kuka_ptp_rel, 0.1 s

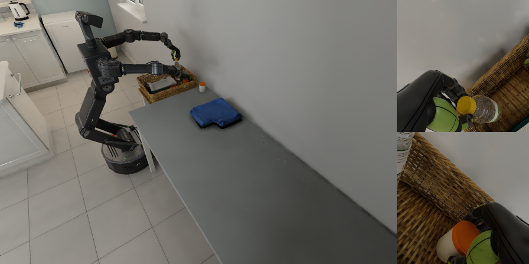R joints 83 22 -116 65 -135 37 -104, 673 -148 796, 13 -1 -99, 99 3 13, 49, tips 16 12 124, 21 77 125, 4 76 125, -12 71 122, -28 90 109. L joints 95 5 -104 42 89 -58 31, 685 39 956, -12 0 -99, -98 17 12, 19, tips 15 -31 124, 21 -68 125, 4 -61 125, -13 -59 122, -28 -61 109. Torso joints 403. Base. Camera -156 -1628 1811, 39 60 -70, 83 -56 -2

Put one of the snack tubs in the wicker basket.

R: GRIP(34.6)
R: SET_thumb({thumb_x -0.3, thumb_y -1.5, thumb_z 0.1})
L: GRIP(4.1)
L: SET_thumb({thumb_x 0.8, thumb_y 1.0, thumb_z -0.1})
